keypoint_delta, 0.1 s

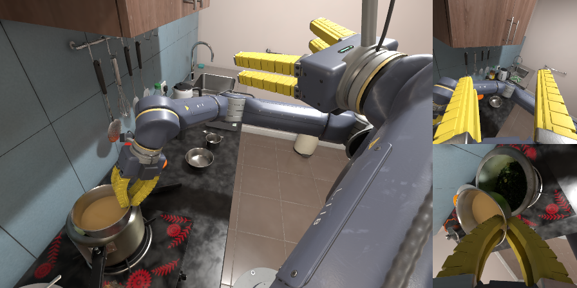R -183 457 307, -34 91 -25, 74 42 52, 2. L 108 78 354, -37 7 93, 86 -35 37, 110. Camera 782, 6 63 78, 100 -10 0

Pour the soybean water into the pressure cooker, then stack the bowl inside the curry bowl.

R494504496501499502494496497 L500500500504499501496502498
